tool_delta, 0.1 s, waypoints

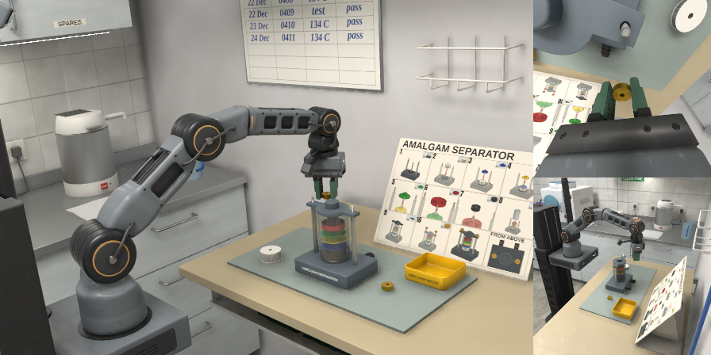R 111 509 1483, 0 100 0, -95 0 32, 26. Base. Camera 690, -3 29 96, 100 9 0

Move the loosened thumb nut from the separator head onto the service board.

R479495546500500551491 B500500500
